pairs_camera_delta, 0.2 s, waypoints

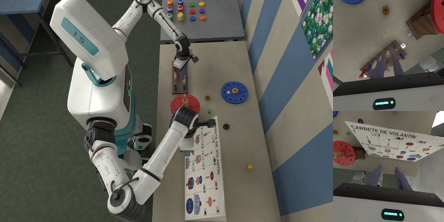R 84 148 957, 9 49 87, -4 87 -49, 48. L 103 -212 1400, 8 49 87, -54 76 -37, 25. Base. Camera 1226, -8 -49 -87

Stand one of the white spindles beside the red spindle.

R: position x=+0 y=+0 z=+0 | L: position x=+4 y=+6 z=+13 | base forward=+0 left=+0 turn_left=+0.0
